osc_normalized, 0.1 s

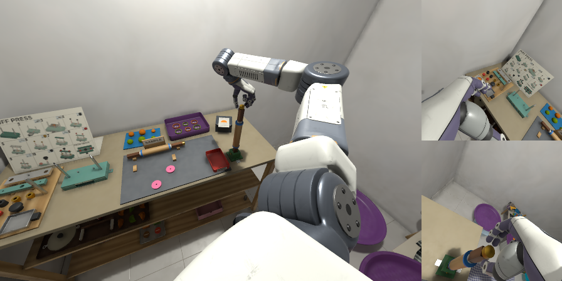R 422 -648 359, 0 1 -100, -60 -80 -1, 33, tips 15 23 124, 24 70 125, 6 71 125, -10 40 61, -22 40 54. L 541 297 466, 39 -71 -58, -79 -58 18, 96, tips 15 12 123, 21 -106 124, 4 -106 125, -13 -107 122, -28 -104 102. Base. Head -49 42. Camera 105 -62 723, 49 -56 -67, -75 -66 0

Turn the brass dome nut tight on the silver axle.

[0.003, 0.001, 0.000, -0.003, -0.005, 0.285, 0.35, 0.000, 0.000, 0.000, 0.000, -0.006, -0.001, 0.000, 0.000, 0.000, 0.000, 0.000, 0.000, 0.000, 0.001, 0.011, 0.000, 0.000, 0.000, 0.000, 0.000, 0.000, -1.00, 0.000, 0.000, 0.000, 0.000, 0.000, 0.000, 0.000, 0.000, 0.000, 0.000, 0.000, 0.000, 0.000, 0.000, 0.000, 0.000, 0.000, 0.000, 0.000, 0.000]
